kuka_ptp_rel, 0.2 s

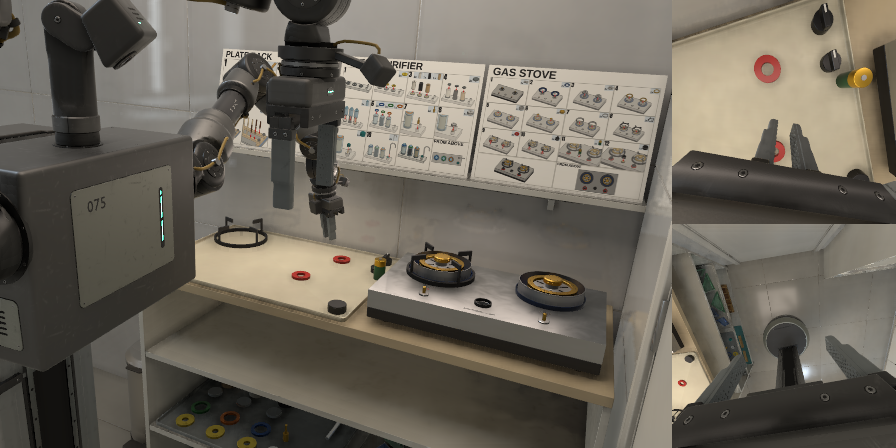R joints 164 -1 -141 92 -32 72 -172, 450 -76 479, 0 0 -100, 0 -100 0, 110. L joints 23 121 -74 96 -33 16 -41, 174 783 119, 11 14 -98, 82 -58 1, 19. Torso joints 722. Base. Camera 688 -652 631, -31 90 -30, 94 34 5

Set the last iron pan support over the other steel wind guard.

R: PTP_REL {A1 -0.07, A2 0.00, A3 -0.08, A4 -0.06, A5 0.02, A6 0.01, A7 -0.07}
L: PTP_REL {A1 2.95, A2 0.63, A3 -8.67, A4 -2.52, A5 4.25, A6 1.68, A7 -1.33}
